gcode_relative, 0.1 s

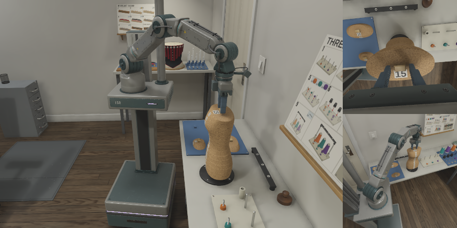R 498 490 328, 0 0 -100, 99 13 0, 44. Base. Camera 1455 407 740, -90 -12 -42, -12 99 -2

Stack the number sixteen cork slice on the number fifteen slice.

G91 G1 X-5.0 Y1.5 Z9.9
